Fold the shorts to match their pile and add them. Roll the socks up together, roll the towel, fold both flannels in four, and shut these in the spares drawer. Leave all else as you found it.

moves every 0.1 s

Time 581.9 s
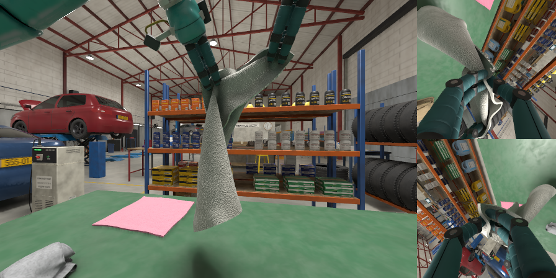C500 R538458331495569572458564435000t500494646i512506647m488505648e598448256 L500470337538565566481435574000t500509646i512495647m488495646e415473292 E509500

R506504494500490495500 L501491496501507508500
R506504495500491495500 L501491497501507508500
R505504495500491495500 L501491497501506507500
R504504495500491495500 L501492496501506507500m500518491
R505504495500492495500 L501492496502506507500
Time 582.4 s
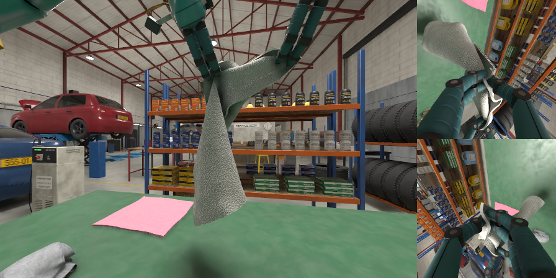C500 R540461329489570571477567430000t500494646i512506647m488505648e604450252 L501465334536569563500432574000t500509646i512495647m488495646e418468292 E509500

R505504495500492496500 L501492497501506506500
R504504496499493496500 L501492497501505506500
R504503497500494496500 L501493497501504505500
R502501498500496498500 L501495498501503503500
L500498500500501501500
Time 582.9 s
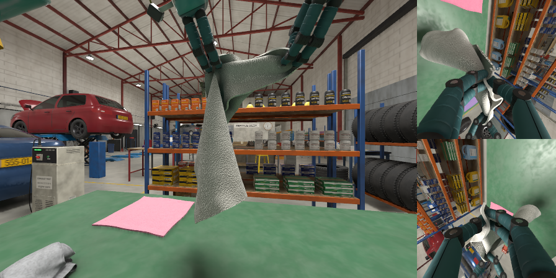C500 R542462327486571569488568428000t500494646i512506647m488505647e607451250 L501462333535571561512432572000t500508646i512495647m488495646e419464291 E509500

R500500500
hold
hold
hold
hold
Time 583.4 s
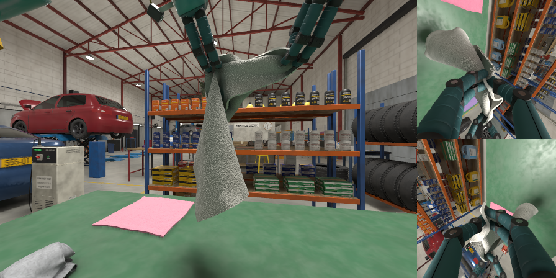C500 R542462327486571569488568428000t500494646i512506647m488505647e607451250 L501462333535571561511432572000t500509646i512495647m488495646e420464291 E509500

hold
hold
hold
hold
hold
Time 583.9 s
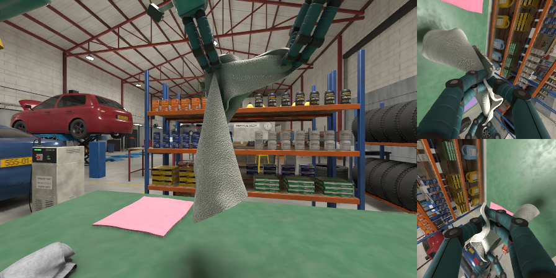C500 R542462327486571569488568428000t500494646i512506647m488505647e607451250 L501462333535571561511432572000t500509646i512495647m488495646e420464291 E509500

hold
hold
hold
hold
hold
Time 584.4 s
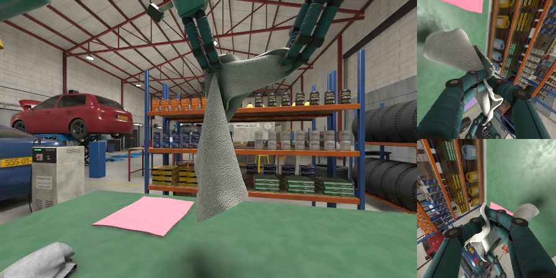C500 R542462327486571569488568428000t500494646i512506647m488505647e607451250 L501462333535571561511432572000t500509646i512495647m488495646e420464291 E509500

hold
hold
hold
hold
hold
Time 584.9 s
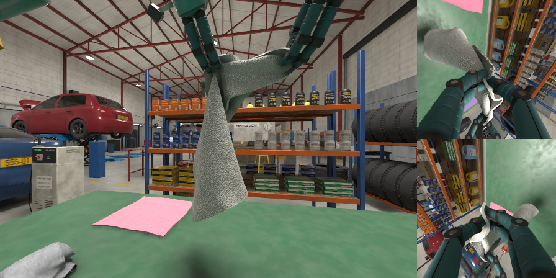C500 R542462327486571569488568428000t500494646i512506647m488505647e607451250 L501462333535571561511432572000t500509646i512495647m488495646e420464291 E509500

hold
hold
hold
hold
hold
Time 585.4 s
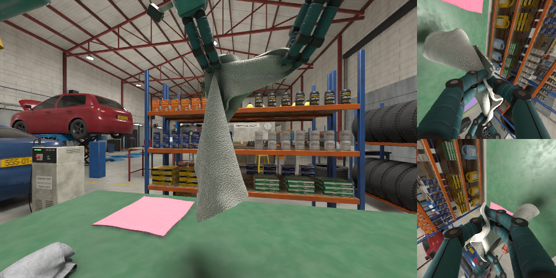C500 R542462327486571569488568428000t500494646i512506647m488505647e607451250 L501462333535571561511432572000t500509646i512495647m488495646e420464291 E509500

hold
hold
hold
hold
hold
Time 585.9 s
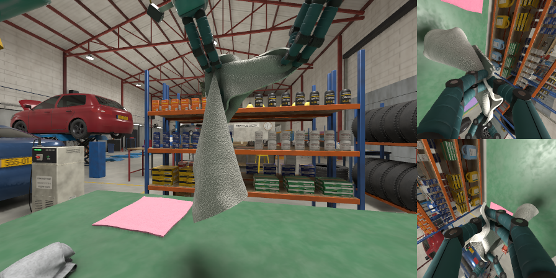C500 R542462327486571569488568428000t500494646i512506647m488505647e607451250 L501462333535571561511432572000t500509646i512495647m488495646e420464291 E509500

hold
hold
hold
hold
hold
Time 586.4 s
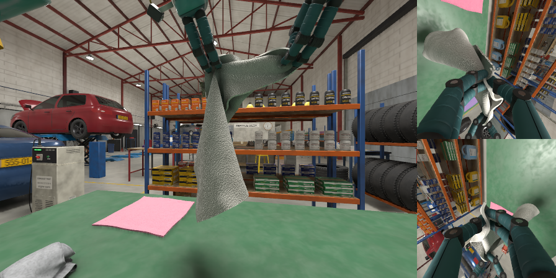C500 R542462327486571569488568428000t500494646i512506647m488505647e607451250 L501462333535571561511432572000t500509646i512495647m488495646e420464291 E509500

hold
hold
hold
hold
hold
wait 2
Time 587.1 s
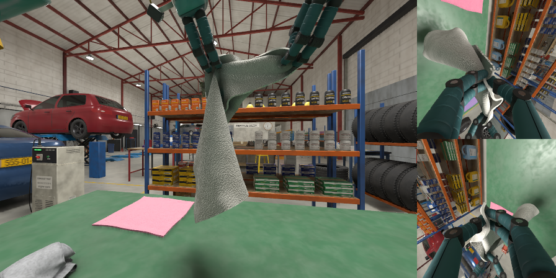C500 R542462327486571569488568428000t500494646i512506647m488505647e607451250 L501462333535571561511432572000t500509646i512495647m488495646e420464291 E509500

hold
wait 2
Lm500495499
Lm500493499
Lm500493499
Lm500492500
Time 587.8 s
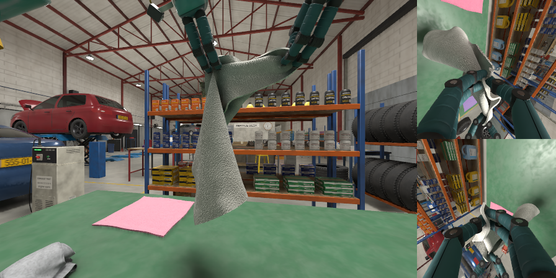C500 R542462327486571569488568428000t500494646i512506647m488505647e607451250 L501462333535571561511432572000t500506645i512493647m488487646e420464291 E509500

Lm500490500
Lm500490501
Lm500489500
Lm500490500
Lm500493500
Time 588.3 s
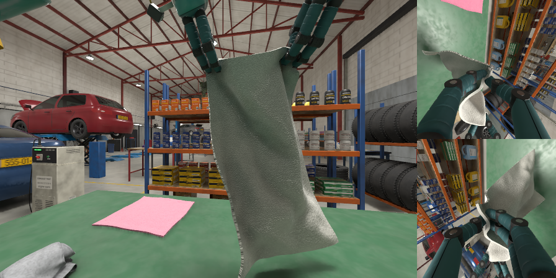C500 R542462327486571569488568428000t500494646i512506647m488505648e607451250 L501462333535571561511432572005t500505645i512493647m488473646e420464291 E509500

hold
hold
hold
hold
hold
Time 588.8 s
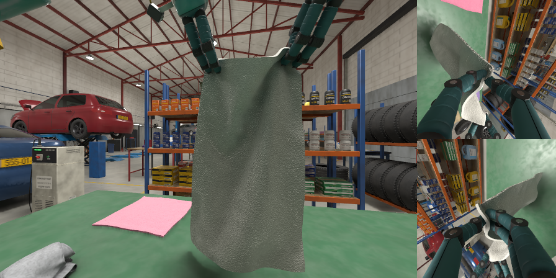C500 R542462327486571569488568428000t500494646i512506647m488505648e607451250 L501462333535571561511432572006t500505645i512493647m488471646e420464291 E509500

hold
hold
hold
hold
hold
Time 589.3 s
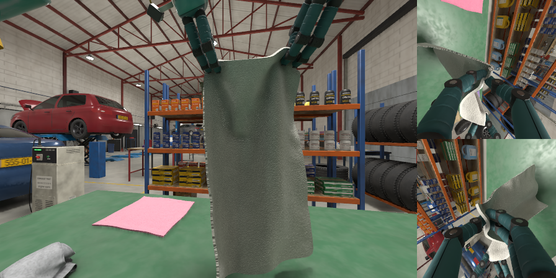C500 R542462327486571569488568428000t500494646i512506647m488505648e607451250 L501462333535571561511432572006t500505645i512493647m488471646e420464291 E509500

hold
hold
hold
hold
hold
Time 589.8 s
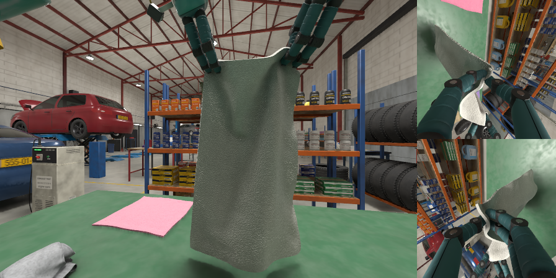C500 R542462327486571569488568428000t500494646i512506647m488505648e607451250 L501462333535571561511432572006t500505645i512493647m488471646e420464291 E509500

hold
hold
hold
hold
hold
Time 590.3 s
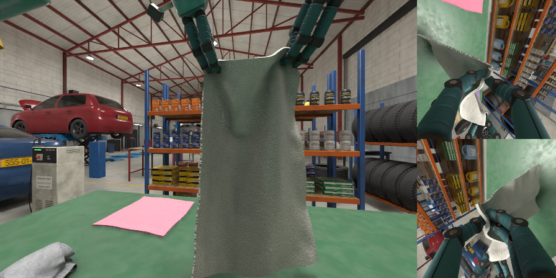C500 R542462327486571569488568428000t500494646i512506647m488505648e607451250 L501462333535571561511432572006t500505645i512493647m488471646e420464291 E509500

hold
hold
hold
hold
hold
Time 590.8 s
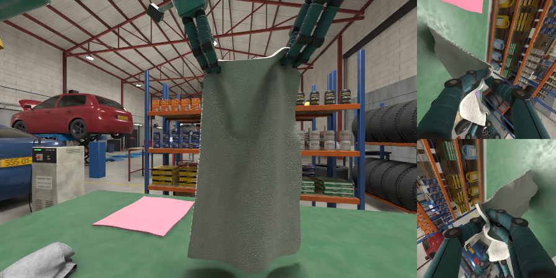C500 R542462327486571569488568428000t500494646i512506647m488505648e607451250 L501462333535571561511432572006t500505645i512493647m488471646e420464291 E509500

hold
hold
hold
hold
hold
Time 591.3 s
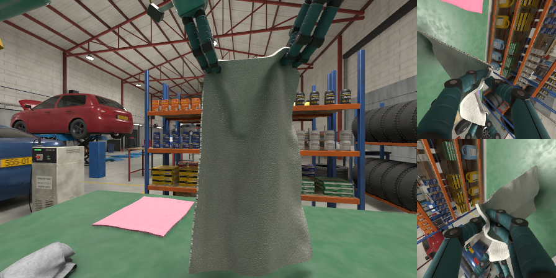C500 R542462327486571569488568428000t500494646i512506647m488505648e607451250 L501462333535571561511432572006t500505645i512493647m488471646e420464291 E509500

hold
hold
hold
hold
hold
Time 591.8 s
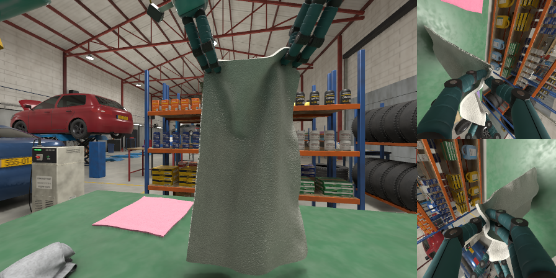C500 R542462327486571569488568428000t500494646i512506647m488505648e607451250 L501462333535571561511432572006t500505645i512493647m488471646e420464291 E509500

hold
hold
hold
hold
hold
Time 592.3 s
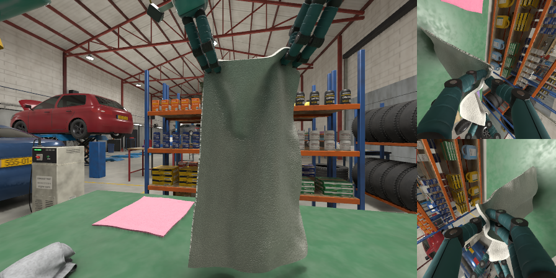C500 R542462327486571569488568428000t500494646i512506647m488505648e607451250 L501462333535571561511432572006t500505645i512493647m488471646e420464291 E509500

hold
hold
hold
hold
hold
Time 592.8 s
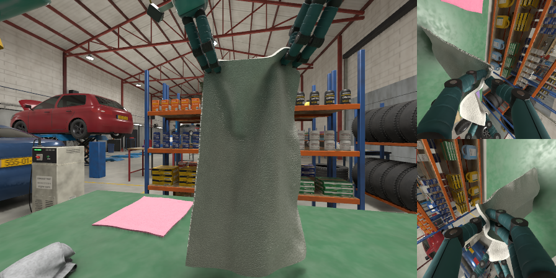C500 R542462327486571569488568428000t500494646i512506647m488505648e607451250 L501462333535571561511432572006t500505645i512493647m488471646e420464291 E509500

hold
hold
hold
hold
hold
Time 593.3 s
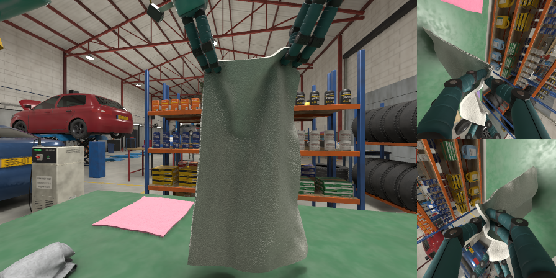C500 R542462327486571569488568428000t500494646i512506647m488505648e607451250 L501462333535571561511432572006t500505645i512493647m488471646e420464291 E509500

hold
hold
hold
Lm500507502
Lm500514497
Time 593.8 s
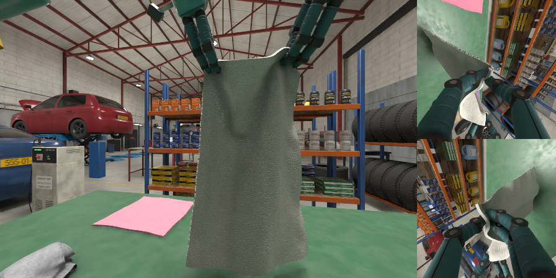C500 R542462327486571569488568428000t500494646i512506647m488505648e607451250 L501462333535571561511432572005t500505645i512493647m488473647e420464291 E509500

Lm500515496
Lm500516495
Lm500512496
Lm500511497
Lm500511497
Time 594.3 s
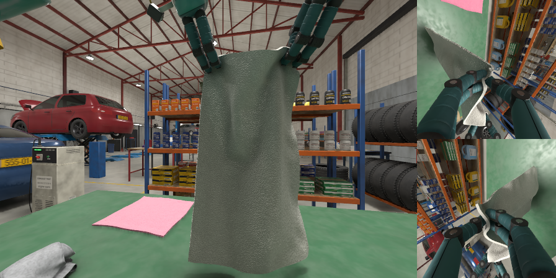C500 R542462327486571569488568428000t500494646i512506647m488505648e607451250 L501462333535571561511432572000t500505645i512493647m488489643e420464291 E509500

Lm500511497
Lm500512496
Lm500512495
hold
hold
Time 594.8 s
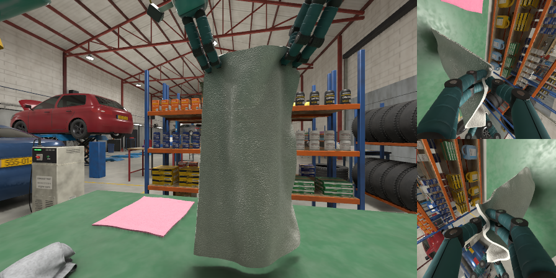C500 R542462327486571569488568428000t500494646i512506647m488505648e607451250 L501462333535571561511432572000t500505645i512493647m488491643e420464291 E509500

hold
E494511
E483535
E471558
E467566
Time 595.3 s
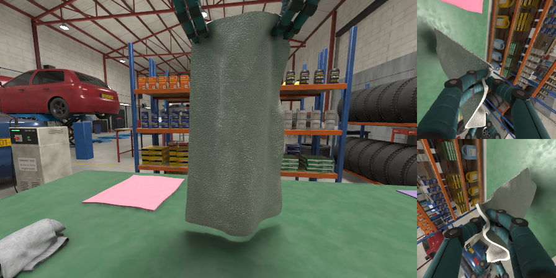C509 R534458329481571568494568427000t500494646i512506647m488505648e605447257 L493458332530571564506432573000t500505645i512493647m488491643e415459284 E504509

E474551
hold
hold
hold
hold
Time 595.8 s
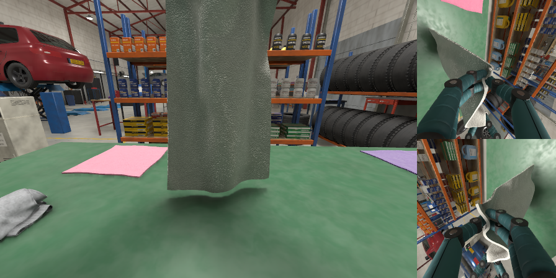C517 R527454330476571566499568427000t500494646i512506647m488505648e602443264 L485454331526571566501432573000t500505645i512493647m488491643e410456277 E500517

hold
hold
hold
hold
hold
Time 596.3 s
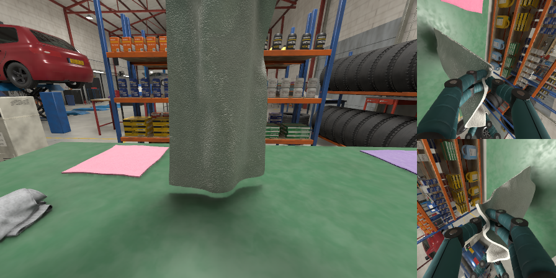C517 R526454330476571566499568427000t500494646i512506647m488505648e602443264 L485454331526571566501432573000t500505645i512493647m488491643e410455277 E500517

hold
hold
hold
hold
hold
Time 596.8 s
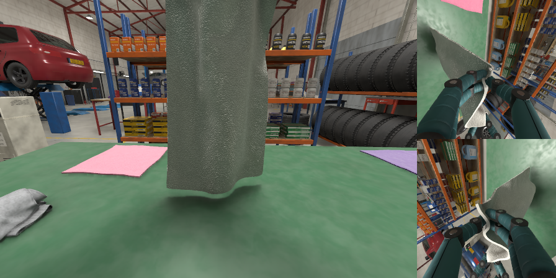C517 R526454330476571566499568427000t500494646i512506647m488505648e602443264 L485454331526571566501432573000t500505645i512493647m488491643e410455277 E500517

hold
hold
hold
hold
hold
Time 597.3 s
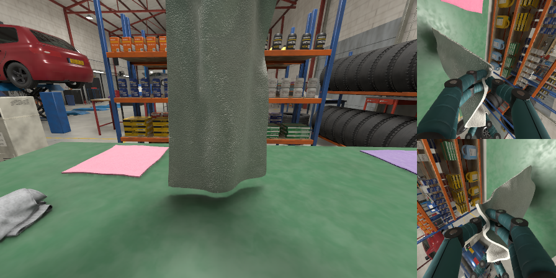C517 R526454330476571566499568427000t500494646i512506647m488505648e602443264 L485454331526571566501432573000t500505645i512493647m488491643e410455277 E500517

hold
hold
hold
hold
hold
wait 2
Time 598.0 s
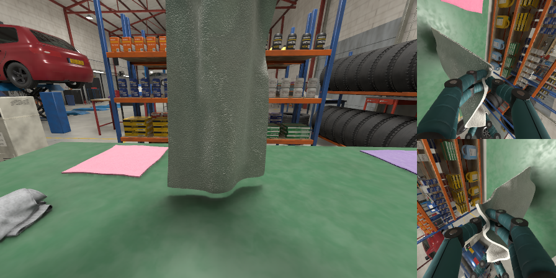C517 R526454330476571566499568427000t500494646i512506647m488505648e602443264 L485454331526571566501432573000t500505645i512493647m488491643e410455277 E500517

hold
hold
hold
R501499496 L500499495
R501498491 L499498491499499501500
R502497489499501499500 L498497489
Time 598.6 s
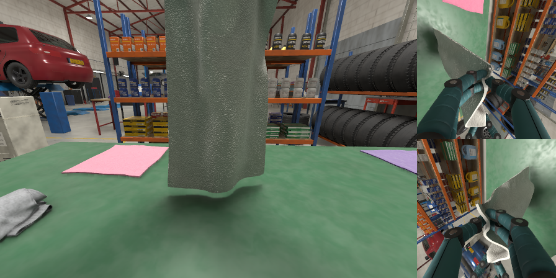C517 R527454328476571566499568427000t500494646i512506647m488505648e603443263 L485454329525571565501432574000t500505645i512493647m488491643e410455277 E500517

R502497488 L498497488
R502497488499500499500 L498497488499500501500
R502497487499500499500 L498497487
R502498486499501499500 L499498486499499501500e497493496
R502498485499501499500 L498498486e494488494
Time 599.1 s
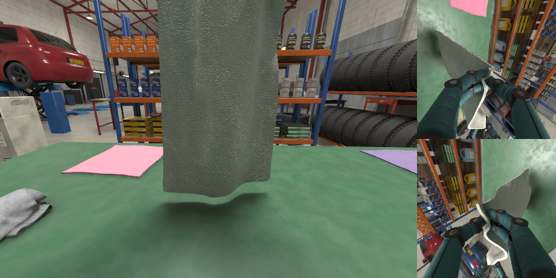C517 R528453321478573565499567426000t500494646i512506647m488505648e604441261 L484453322523573565501433575000t500505645i512493647m488491643e409453276 E500517

R501497485498501499500 L498498485499499501500e494486493
R501500485 L498500485498499501500e495489494
R501497485499500499500 L499497484e494487492
R502500484 L499499484498500501500e493487492
R502500484499500500500 L498500484e495490494
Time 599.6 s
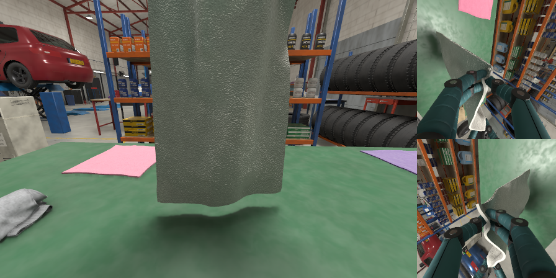C517 R529452313480574564500565424000t500494646i512506647m488505647e606439259 L483452313521574563501435576000t500505645i512493647m488491643e405445272 E500517

R501500484498500500500 L499500484498500500500
R501499484498500500500 L499500485
R501500485498500501500 L499500485499501499500
R501502485498499501500e506497492 L499501485498501499500
R501502486 L499502485498501499500
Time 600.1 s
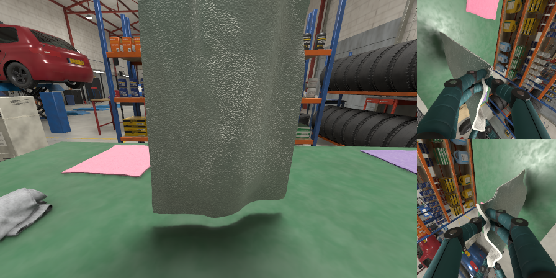C517 R529452304479576561499563422000t500494646i512506647m488505647e608438256 L482452304522576561501437578000t500505645i512493647m488491643e403444270 E500517

R501502486499499501500 L499502486499501499500
R501503487498499501500 L499504487498500499500e494496495
R501502488498499501500 L499502488498500499500e493492493
R500502488 L500502488499501499500e494493493
R500503488499499501500 L499503489499501499500
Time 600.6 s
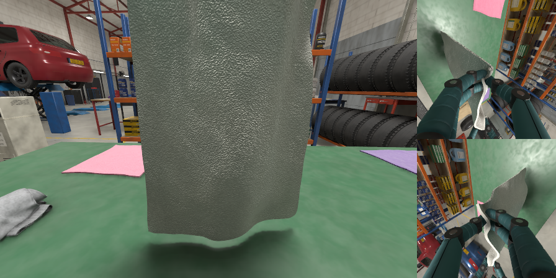C517 R529454297477577559499561421000t500494646i512506647m488505647e610438253 L482454297524577559501439579000t500505645i512493647m488491643e400441267 E500517

R500501490 L500501490
R501502495499500500500 L500502495
hold
hold
hold
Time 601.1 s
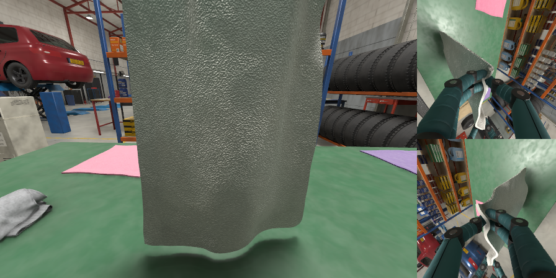C517 R530454294476577559499560420000t500494646i512506647m488505647e611438252 L482454295525577559501439579000t500505645i512493647m488491643e399441266 E500517

hold
E500505
E500524
E500554
E500580
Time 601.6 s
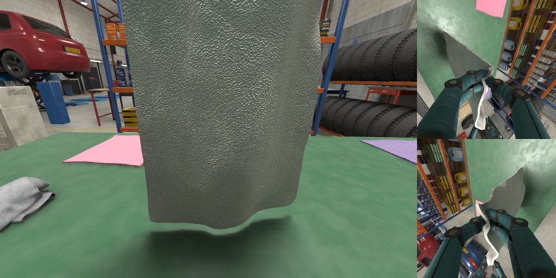C522 R529452294476577559499560420000t500494646i512506647m488505647e611435252 L482452295525577559501439579000t500505645i512493647m488491643e399439266 E500522

E500589
E500575
E500546
hold
hold
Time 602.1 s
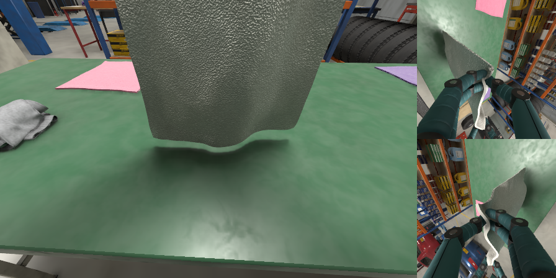C542 R530442296476577559499560420000t500494646i512506647m488505647e611426254 L482442296525577559501439579000t500505645i512493647m488491643e399429268 E500542

hold
hold
hold
hold
hold
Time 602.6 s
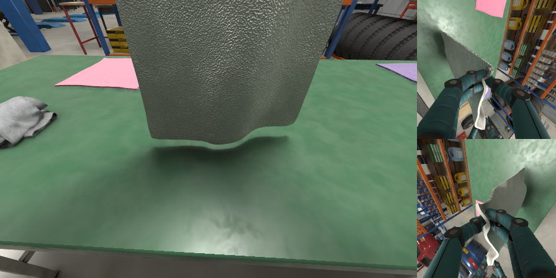C543 R530442296476577559499560420000t500494646i512506647m488505647e611426254 L482442296525577559501439579000t500505645i512493647m488491643e399429268 E500543

hold
hold
hold
hold
hold
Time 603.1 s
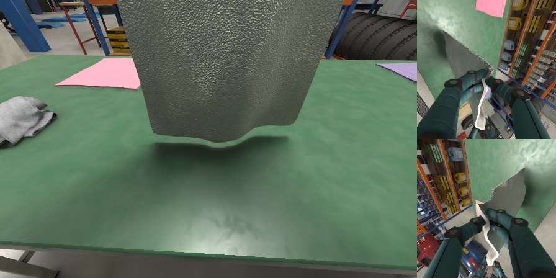C543 R530442296476577559499560420000t500494646i512506647m488505647e611426254 L482442296525577559501439579000t500505645i512493647m488491643e399429268 E500543

hold
hold
hold
hold
hold
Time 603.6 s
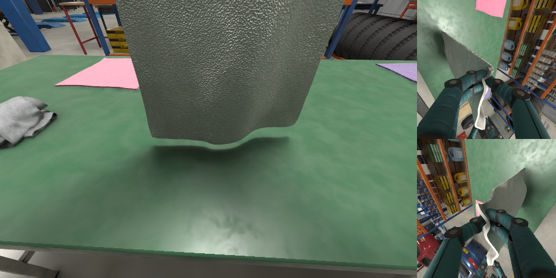C543 R530442296476577559499560420000t500494646i512506647m488505647e611426254 L482442296525577559501439579000t500505645i512493647m488491643e399429268 E500543

hold
hold
hold
hold
hold
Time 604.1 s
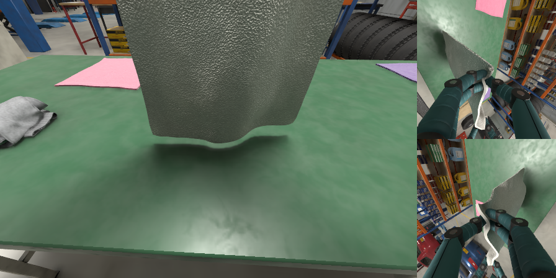C543 R530442296476577559499560420000t500494646i512506647m488505647e611426254 L482442296525577559501439579000t500505645i512493647m488491643e399429268 E500543

hold
hold
R500503502 L499503502
R501506505500501499500 L499505505500500501500
R502507507 L498507507499499502500
R502507508500501499500 L498507507
